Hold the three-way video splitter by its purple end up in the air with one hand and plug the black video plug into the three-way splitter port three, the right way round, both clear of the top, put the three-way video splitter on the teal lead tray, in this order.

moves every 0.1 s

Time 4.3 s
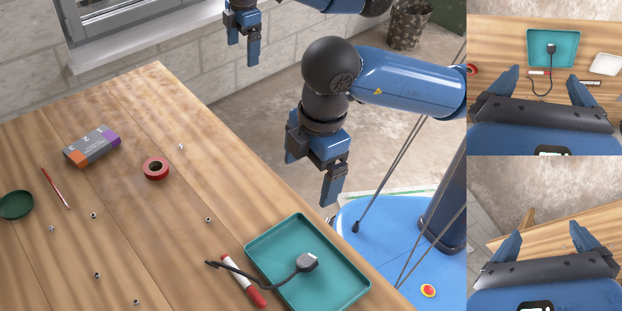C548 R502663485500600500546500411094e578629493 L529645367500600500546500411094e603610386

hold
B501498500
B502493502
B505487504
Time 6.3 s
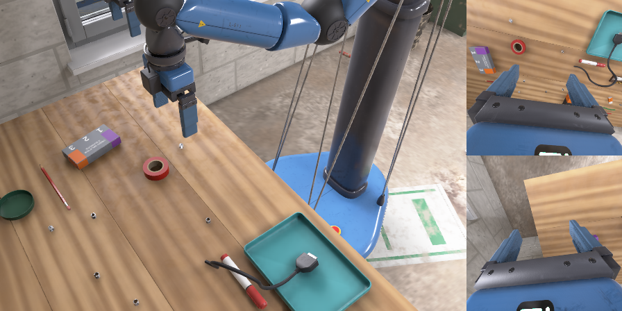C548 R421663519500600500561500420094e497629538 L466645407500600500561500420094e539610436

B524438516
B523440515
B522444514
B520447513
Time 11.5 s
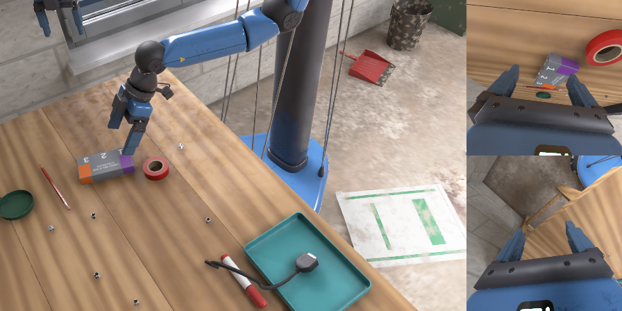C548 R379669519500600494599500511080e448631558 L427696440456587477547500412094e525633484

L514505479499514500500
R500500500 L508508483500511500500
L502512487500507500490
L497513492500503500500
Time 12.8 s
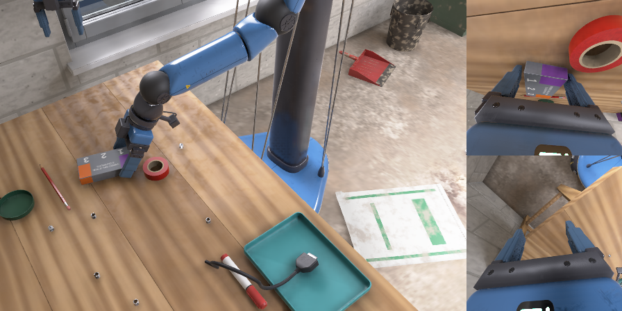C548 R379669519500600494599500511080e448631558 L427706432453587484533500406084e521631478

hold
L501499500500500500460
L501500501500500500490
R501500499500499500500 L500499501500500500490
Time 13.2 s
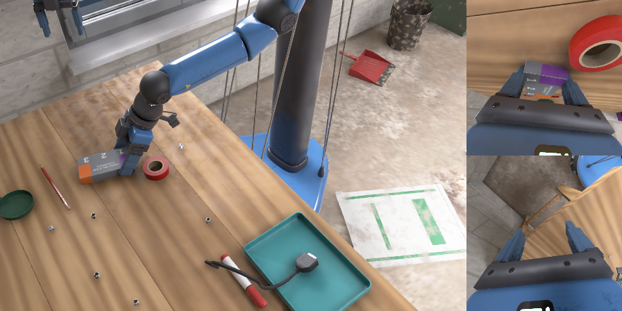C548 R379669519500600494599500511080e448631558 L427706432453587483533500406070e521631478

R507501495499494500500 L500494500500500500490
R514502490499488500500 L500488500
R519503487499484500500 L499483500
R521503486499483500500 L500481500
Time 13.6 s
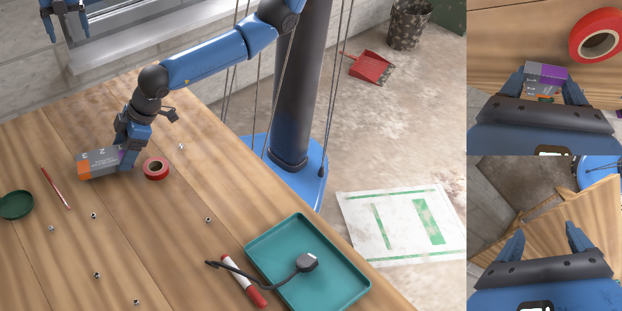C548 R384670515502600493596500526080e451632558 L427702432453587484533500406070e522632479

R521504486498483500500 L501480500
R520504486498483500500 L501480499
R520504486499482500500 L501480499499499502500
R520504486499482499500 L501480498
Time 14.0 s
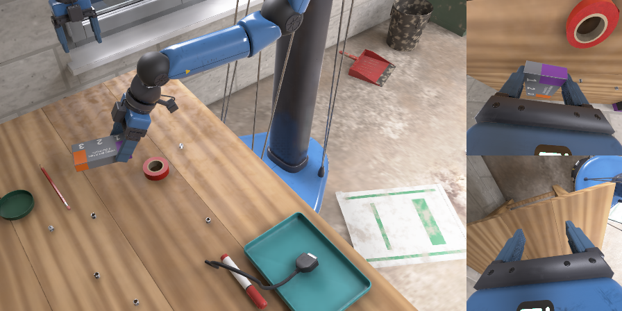C548 R395673508504600492584501554080e455633558 L427692432452586483534500406070e525633480

R520504486498483499500 L502480498499499502500
R520503486498483499500 L503479497499498503500
R521503486499483500500 L504480497498498503500
R521503486499483500500 L504481496498498503500
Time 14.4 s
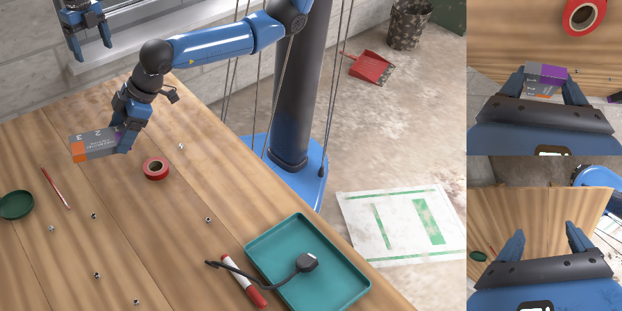C548 R402674502507599491569502572080e458634557 L428685431450584480536499407070e527634481

R521504486499483499500 L504480496499497504500
R520504486499483499500 L504480496499497504500
R520504486499482499500 L504481496498498504500
R520504486499482499500 L504481496498498504500
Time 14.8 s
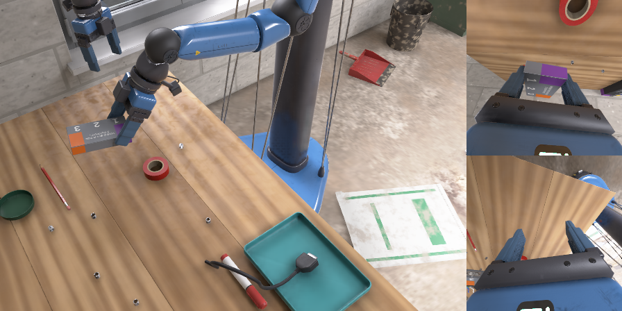C548 R413676495511599493544502590080e461634556 L430676428446581476540500408070e530635482

R521503487499483498500 L503481496498498504500
R521503487499483498500 L503482497498498503500
R520504486499483499500 L504484497499498503500
R520504486499483499500 L503486497499498503500
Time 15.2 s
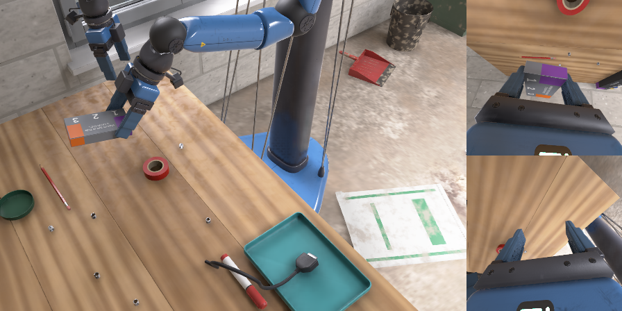C548 R422678489514599495519503598080e462634554 L432668427444578473543500410070e532635483

R520503487499483499500 L502488498499498502500
R520503487499483499500 L502488498499498502500
R518503488499484499500 L503488498499499503500
R516503489500486499500 L503488498499499503500
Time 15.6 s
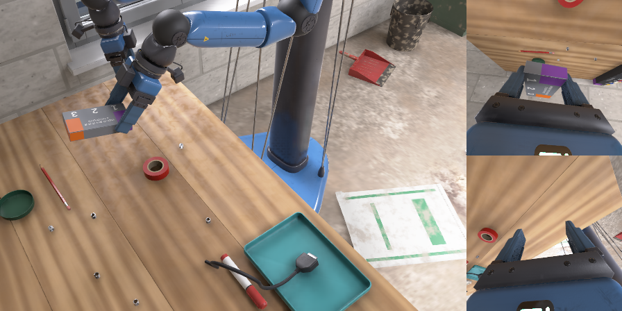C548 R430680483517599498493503600080e463634551 L433664426442576471545500411070e533635484

R514502491500489499500 L503489498499499502500
R511502493499491499500 L502489498499499502500
R506501496499494499500 L501493499499499502500
hold
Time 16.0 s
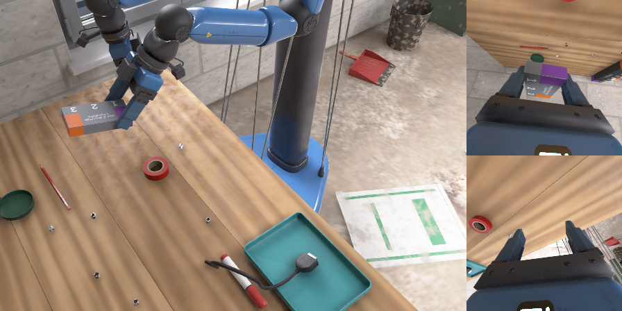C548 R434681480518598499481504598080e464633549 L433660425441574469546500411070e534636484

hold
hold
hold
hold
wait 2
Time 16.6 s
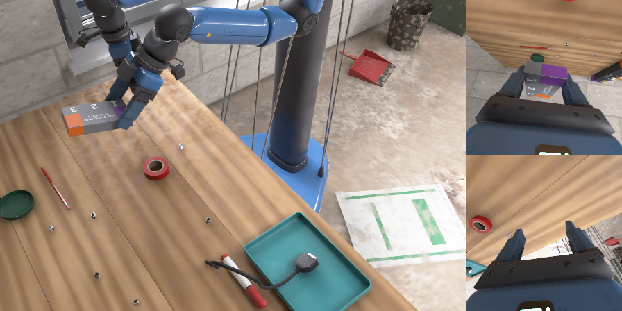C548 R434681480518598499482504598080e464633549 L433660425441574469546500411070e534636484

L500498501 B501502502
B504510510
B507520520
B511530530
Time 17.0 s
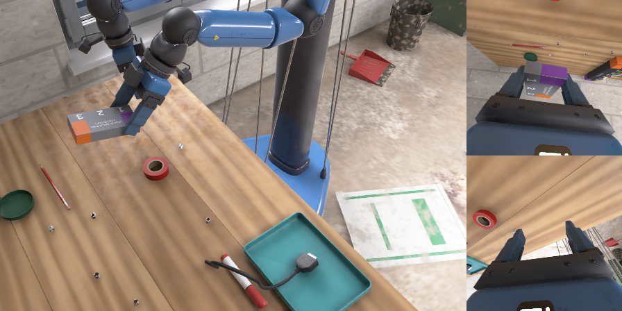C548 R438680472518598499478505597080e465633543 L440660417442574466550499414070e538636480

R504500495 B514540539
B516548547
B517554553
B519558558
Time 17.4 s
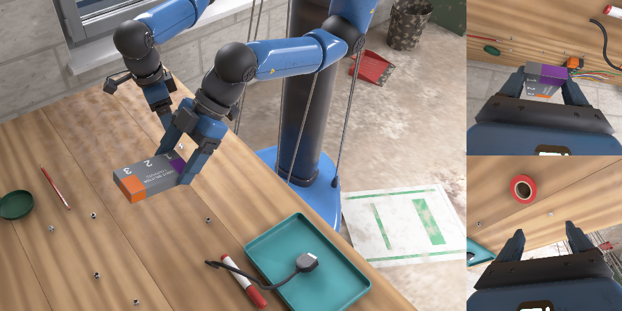C548 R462681436518598503463504593080e476633514 L472661382448574458563500422070e557636462

B519561560
B519561561
B519560559
B518556556
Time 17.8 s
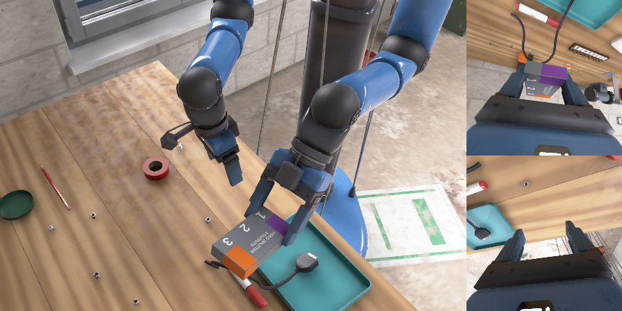C548 R497681401517598506446504584080e496633480 L517660349456574449576500435070e585636444

B517551551
B515544544
B512536536
B509526527
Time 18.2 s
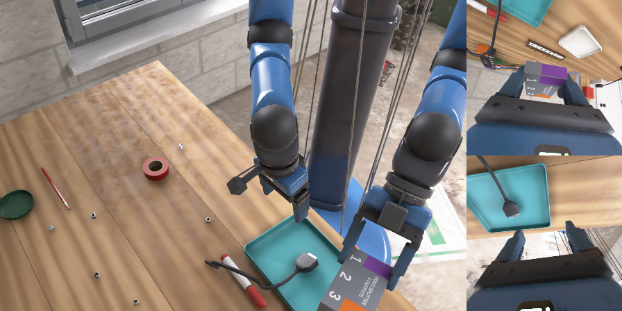C548 R525681380516598509436503577080e515633457 L551661331463574444584501445070e608636433

B506515516
hold
hold
hold
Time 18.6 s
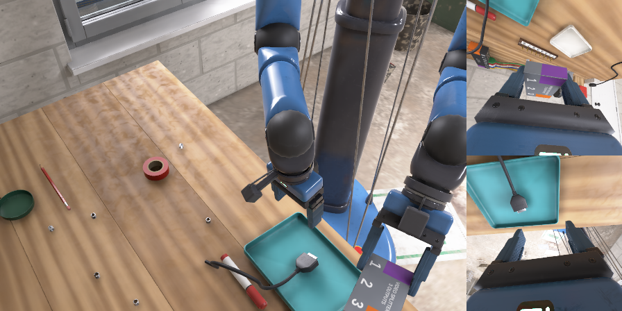C548 R528681378516598509435504576080e519633452 L555660330464574443585500447070e613636432

hold
hold
hold
hold
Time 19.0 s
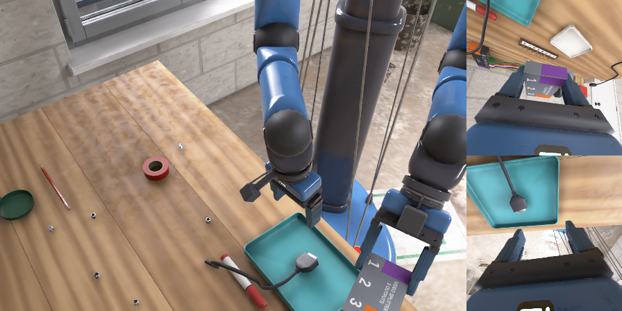C548 R528681378516598509435504576080e519633453 L555660330464574444585500447070e613636432

hold
hold
R499501499
R502507485501500500500
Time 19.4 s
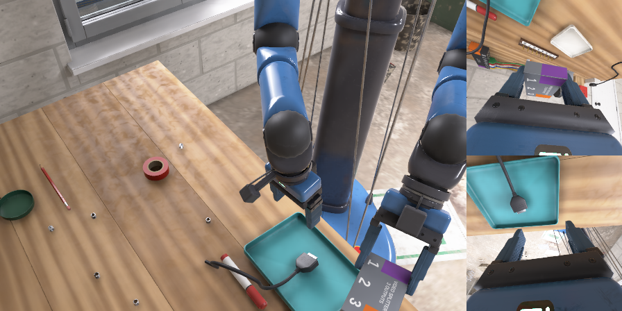C548 R528681377516598509435504576080e519633452 L555660330464574443585500447070e613636432

R506514470503500500500
R506516466503500500500
R505515471502500500500
R503516480501500500500
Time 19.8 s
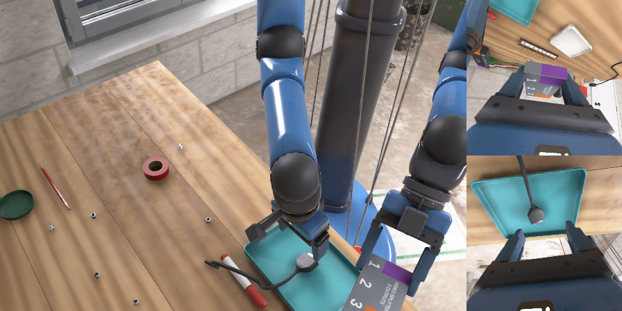C548 R530688365516598513435501576080e520627437 L555660330464574444585500447070e613636432

R502515488
R501509495
hold
R500499501500500500500
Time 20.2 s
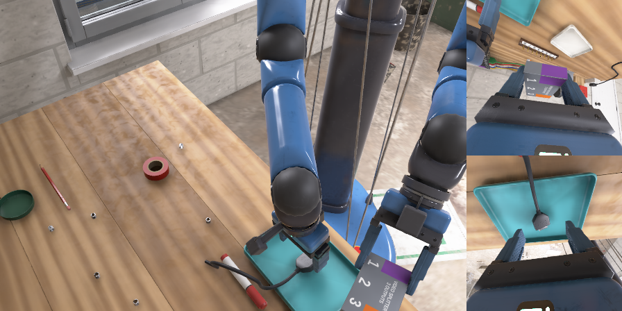C548 R530692362516598513435501576080e520624433 L555660330464574443585500447070e613636432

hold
R500500500499500500467
R500502500496499497500
R499504501492499493500
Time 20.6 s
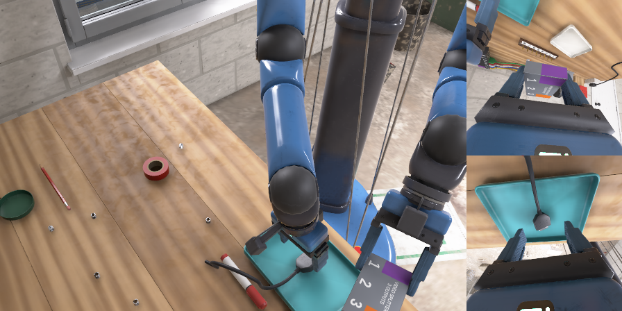C548 R531693361518598511434503575076e520625434 L555660330464574444585500447070e613636432

R499505502490499490500
R499504503489499489500
R499503502489499490500
R500505501490499491500
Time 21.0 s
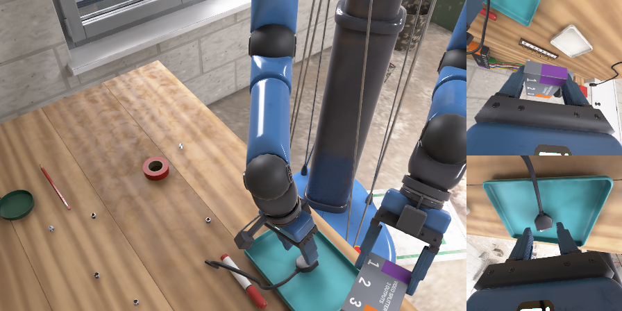C548 R530695362534594494436528571047e517630444 L555660330464574443585500447070e613636432

R502509500493500493500
R504513500496500496500
R505514499
R506512499
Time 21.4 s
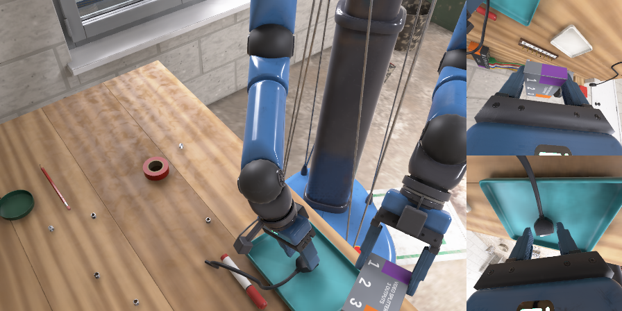C548 R532701362539591490437535569047e516631446 L555660330464574443585500447070e613636432

R506511499
R505511499
R503506500
R501502501
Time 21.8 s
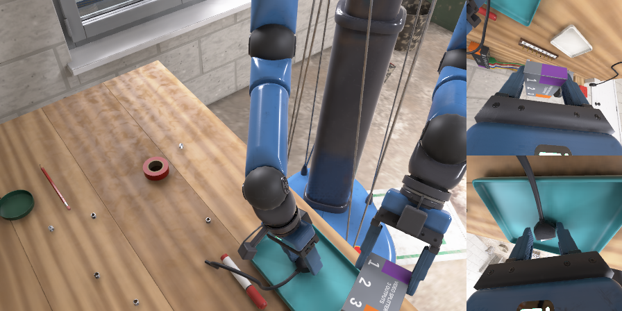C548 R533704361539591489437535569047e517630444 L555660330464574443585500447070e613636432

hold
R500502502500500500460
R500502502500500499460
R501502502500500499460
hold
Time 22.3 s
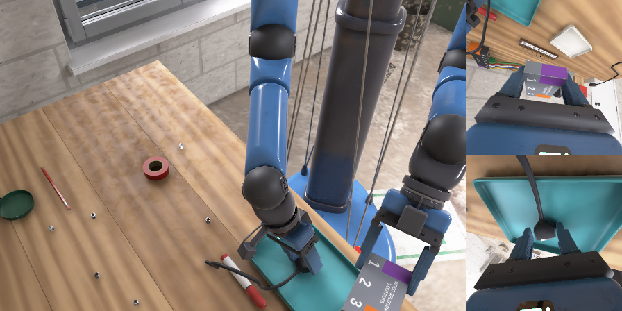C548 R533704361539591489437536569047e517630445 L555660330464574443585500447070e613636432

hold
R500501501500500500490
R500499501501500501490
R498488502505500504490
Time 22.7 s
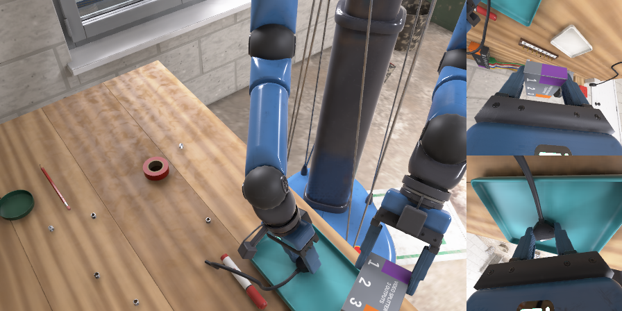C548 R534704361539592489437535569039e517630445 L555660330464574443585500447070e613636432

R496474503509500508500
R494464505510500512500
R494460506511500513500
R495458504510502513500
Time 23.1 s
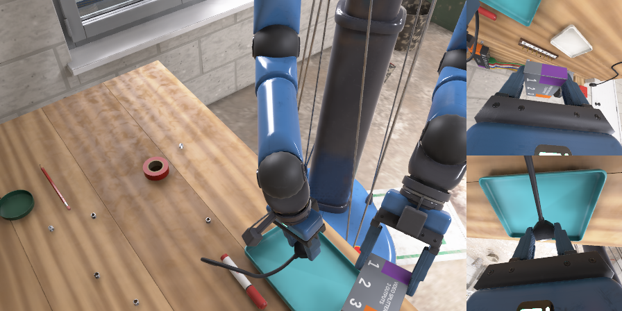C548 R531690363524597503433515573039e519629442 L555660330464574443585500447070e613636432

R495460502509506512500
R495472497506511508500
R495486492503515503500
R494492489501517501500
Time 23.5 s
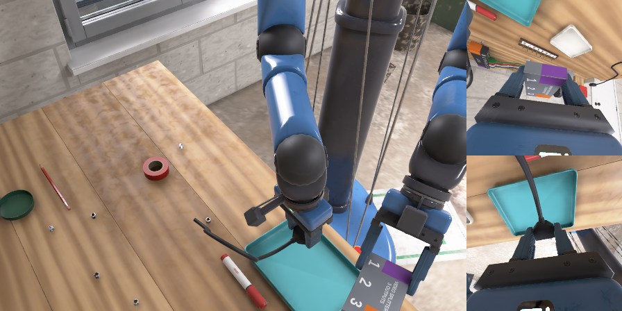C548 R529678362514599509445500583039e520626436 L555660330464574443585500447070e613636432

R494494489500517500500
R495495489500517500500
R495496489500518499500
R495495489500518499500
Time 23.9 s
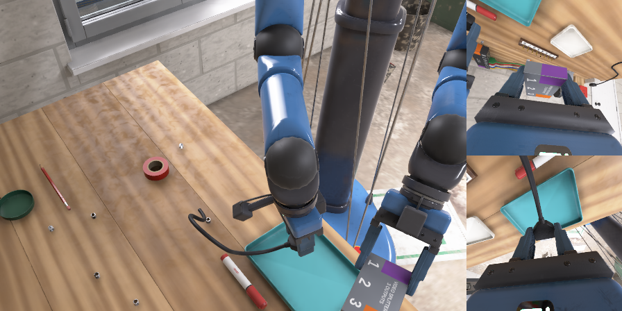C548 R527676357516598505469500595039e519624433 L555660330464574443585500447070e613636432

R494495489500517500500
R494496489500517500500
R494496489500517499500
R495495488499517499500
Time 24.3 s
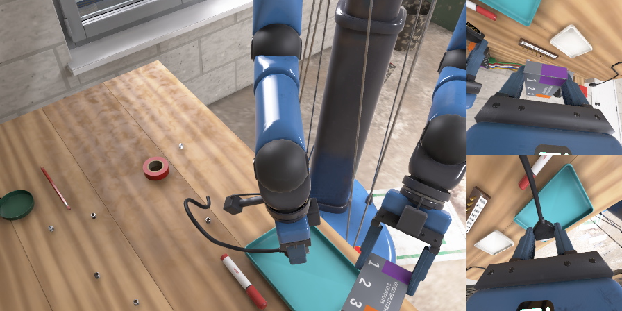C548 R524674352518598501496500600039e517622431 L555660330464574443585500447070e613636432

R495495488499517500500
R495496489500517500500
R494495489500517499500 L500500503500500500500
R494495489500517499500 L495507511503500498500
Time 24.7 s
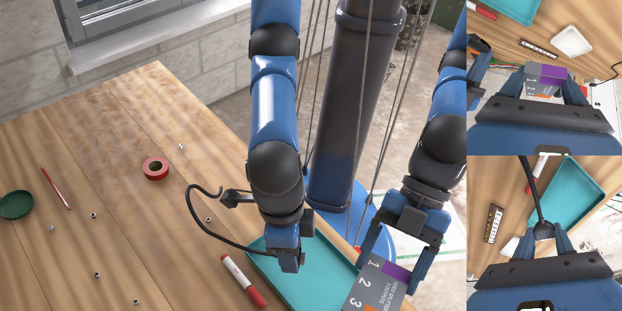C548 R522673346519598496522500598039e516621428 L555660330464575444585500447070e613636432

R494495489500517500500 L490515521507500496500
R495496490499515500500 L488517524508500495500
R495497491499513500500 L489516523507500495500
R496497493500512500500 L491514521507500496500
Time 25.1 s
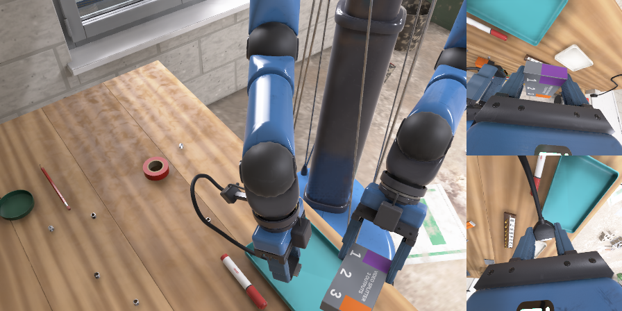C548 R519671341518598491544500590039e515619426 L550668340470583452585500447070e611636433

R497497494500510500500 L493512518506500497500
R499498496500505500500 L495506510503500498500
L499502504
R500499501 L500499501
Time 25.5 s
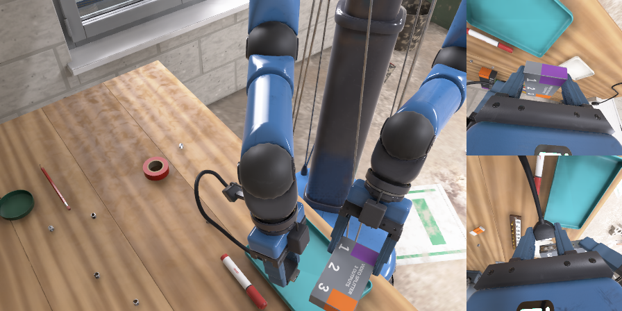C548 R518671339517598490553500585039e515618425 L548672345474587458585500447070e610636433

hold
hold
hold
R501499501
L501499500
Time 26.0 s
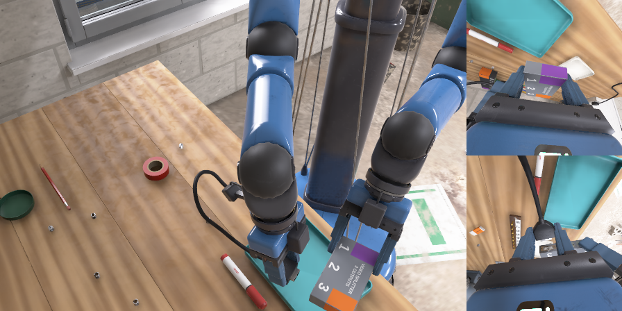C548 R518670340517598490552500585039e515619425 L548672345474587457585500447070e610636433

hold
hold
hold
R503499499500501499500
R506500496
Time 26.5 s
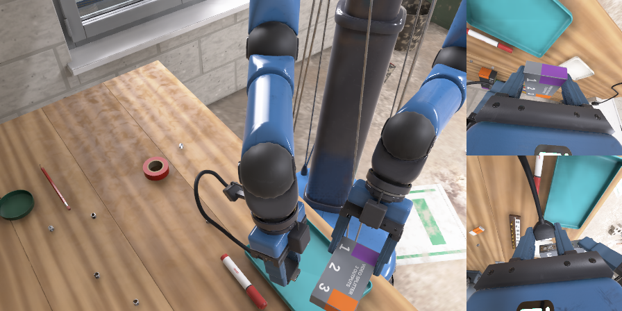C548 R519670339518598489553500585039e515618425 L549672344474587457585500447070e610636433

R508500495499500499500
R508500496
R507500496
R506500496500501499500
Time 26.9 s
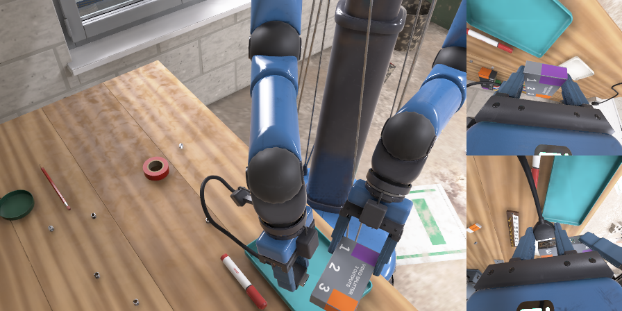C548 R522671338519598489553500585039e516617424 L549672344474587457585500447070e610636433

R506500496
R506499497
R504499499
hold
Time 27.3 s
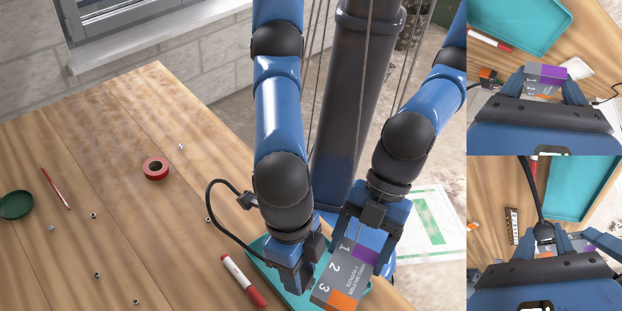C548 R525671336519597489554499584039e517616422 L548672344474587457585500447070e610636433

hold
R501500500
R502500499499499499500
R503500499
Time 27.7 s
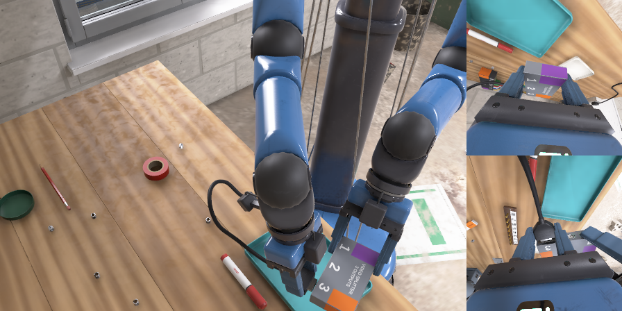C548 R525671335520597488553499585039e517616422 L549672344474587457585500447070e610636433

R502499499
R503499499
R503499498 L499498501500502501500
R504499498500500499500 L498498502
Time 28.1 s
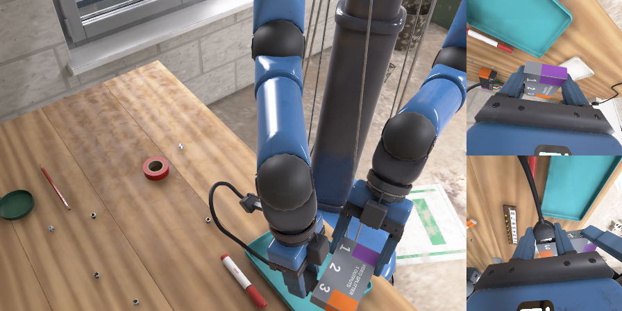C548 R526671335520597488553499585039e517616422 L549672344474587458585500447070e610636433

R504499498 L496498503500503501500
R505499497500499498500 L495498504500505501500
R507499496 L494498504500506502500
R508499496 L493498505
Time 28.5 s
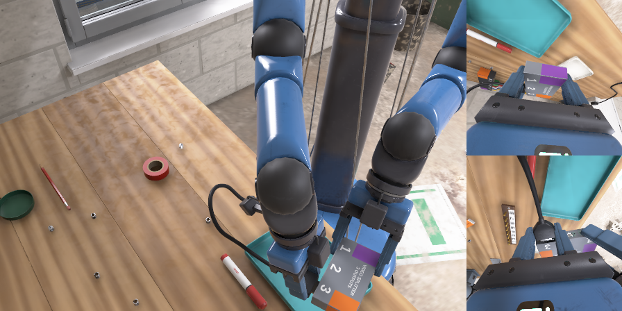C548 R527671334521597490552497585039e517614420 L549672344474587457585499448070e610636433

R509499496498500498500 L492498506501507502500
R508498496498499498500 L492498505501508502500
R509498495 L491498506
L491498506501508503500
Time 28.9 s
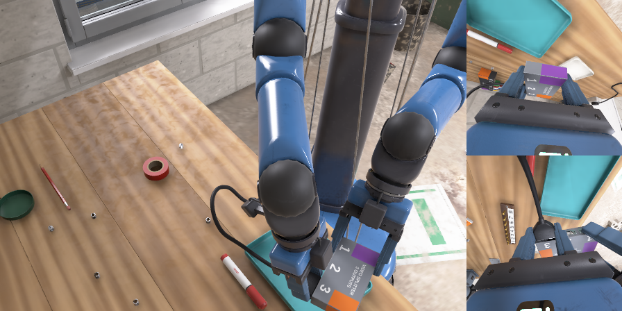C548 R527671334522597491552497585039e518613419 L549672344474587457585499447070e610636433

L491498506501508503500
hold
L492497505
R506498498 L494497504500506502500
R504498499497501499500 L495498503500504502500
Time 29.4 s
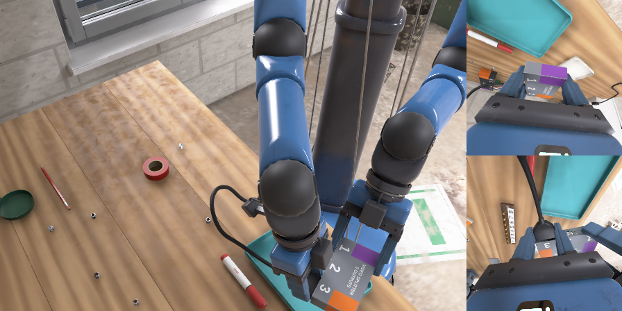C548 R527671334521597490552497586039e518614419 L549672344474587457585499447070e610636433

R502499500498501500500 L497498502500502501500
R501499501498501500500 L500498501500500501500
R500500501 L500498500501500501500
R500500501499501501500 L501499500501499501500
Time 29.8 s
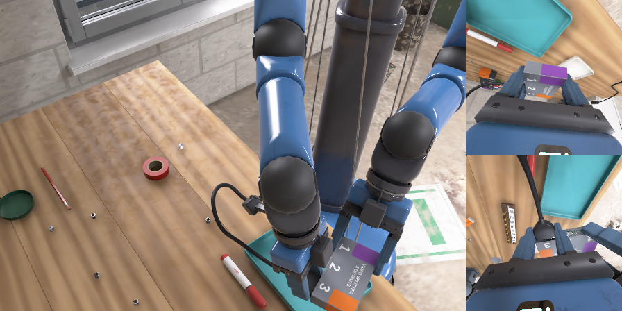C548 R527671334521597489553498585039e518615420 L549672344474586457585499447070e611636433

hold
R500500501
hold
R499500501
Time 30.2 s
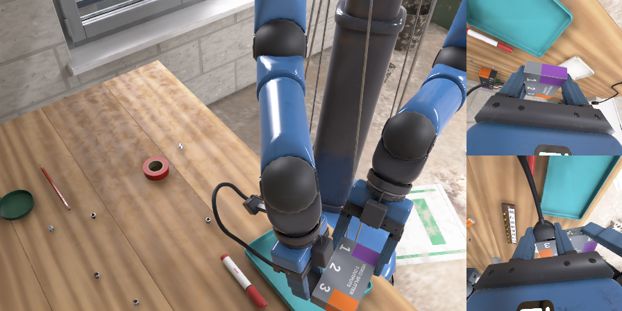C548 R527671334520597489553498585039e518615420 L549672344473586457585500447070e611636433

R499500501499500500519
hold
hold
hold
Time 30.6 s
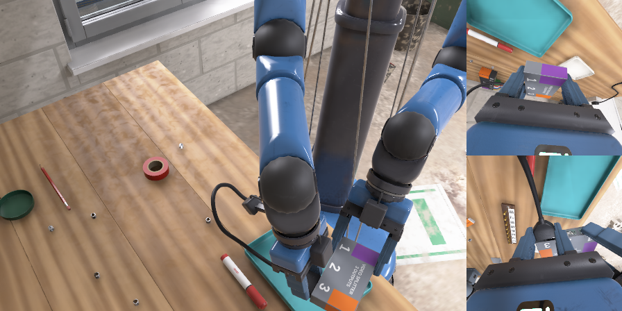C548 R527671334521597489553498585039e518615421 L549672344473586457585500447070e611636433

hold
hold
R500497500
R497485502
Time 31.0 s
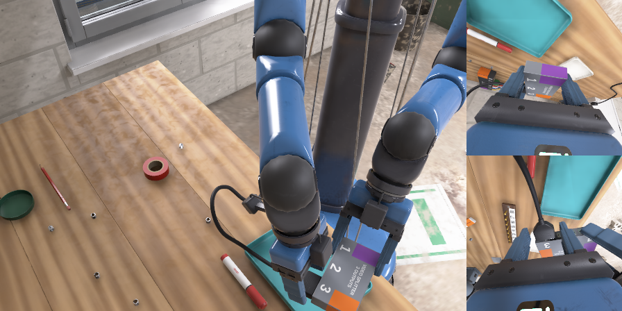C548 R527670334520597488553499585058e518615421 L549672344474587457585500448070e610636433

R492473505 L500499502499501500500
R483469511499500500500 L501501507499506500500
R476471515499501500500 L502504513500511501500
R474476517499501500500 L503506517500514501500
